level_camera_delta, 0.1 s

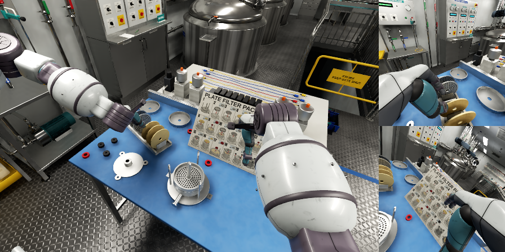R 214 520 469, 1 100 0, 14 -1 99, 119, tips 21 -28 143, 30 144 145, 6 144 146. L -224 620 683, 36 86 35, 69 1 -73, 21, tips 21 -38 154, 29 -79 155, 6 -78 155. Base. Camera 773, 2 68 73, 100 -2 0

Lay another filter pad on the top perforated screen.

R500502500500500500500t499500500i500501500 L499503499500500500500t500500500m500501500 B500500500
